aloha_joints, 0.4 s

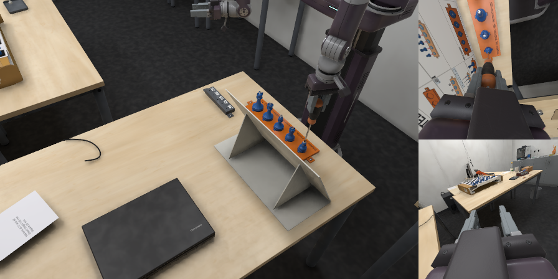R joints 36 56 60 79 1 -100 0, 417 -456 254, 79 -60 -9, -61 -80 0, 50. L joints 17 34 36 98 -1 12 -128, 385 286 229, -1 0 -100, -92 38 1, 29. Torso joints 875. Base. Camera 1100 761 942, -36 -56 -75, -85 53 0
[0.290, 0.600, 0.622, 1.715, -0.016, 0.211, -2.237, 0.31, 0.637, 0.979, 1.046, 1.380, 0.013, -1.743, 0.006, 0.53, 0.875, 0.000, 0.000, 0.000]

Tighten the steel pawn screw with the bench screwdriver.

[0.292, 0.571, 0.619, 1.733, -0.006, 0.225, -2.053, 0.28, 0.637, 0.978, 1.046, 1.381, 0.013, -1.743, 0.006, 0.53, 0.875, 0.000, 0.000, 0.000]
